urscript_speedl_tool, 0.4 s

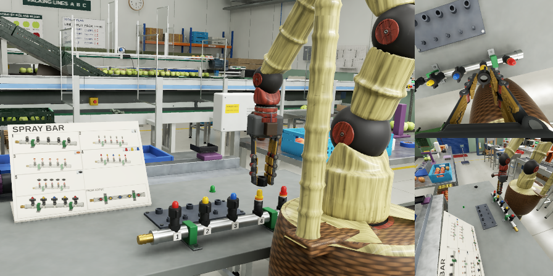R 170 322 1179, 0 100 0, 95 0 30, 32. Base. Camera 1337, 1 18 98, 100 -4 0

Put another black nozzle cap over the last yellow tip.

speedl(in_tool([0.019, -0.001, 0.028, 0.00, 0.00, 0.00]), a=5)
rq_move(255)
set_base([0.000, 0.000, 0.000])
